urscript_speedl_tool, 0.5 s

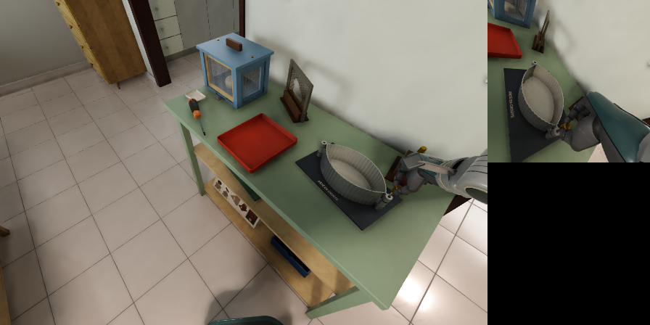R 378 449 290, -4 100 3, 29 -2 96, 3, tips 16 33 124, 16 57 125, 6 45 63, -10 43 56, -22 42 51. Base. Camera 563, 0 77 63, 100 0 0

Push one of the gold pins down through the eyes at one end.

speedl(in_tool([-0.001, -0.001, 0.025, 0.00, 0.00, 0.00]), a=5)
rq_move(255)
set_thumb([0.000, 0.000, 0.000])
set_index([0.000, 0.000, 0.000])
set_middle([0.000, 0.000, 0.000])
set_ring([0.000, 0.000, 0.000])
set_little([0.000, 0.000, 0.000])
set_base([0.000, 0.000, 0.000])
